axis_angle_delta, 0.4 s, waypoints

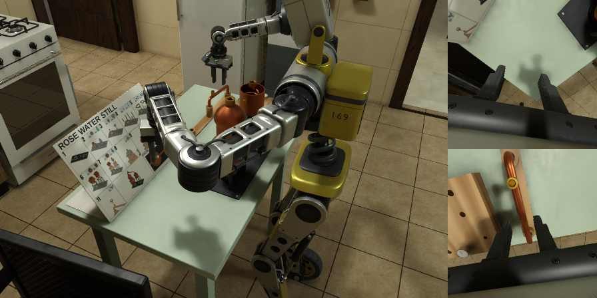R 490 -354 133, 0 0 -100, 100 -6 0, 36. L 380 300 232, 0 0 -100, -90 -44 0, 54. Base. Camera -114 1033 945, 30 -72 -62, -92 -39 0

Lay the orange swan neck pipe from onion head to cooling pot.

right position: 0.0 0.0 -5.8; rotation: -0.06 -0.94 0.34 0.1
left position: 0.0 0.0 0.0
base: 0.0 0.0 0.0
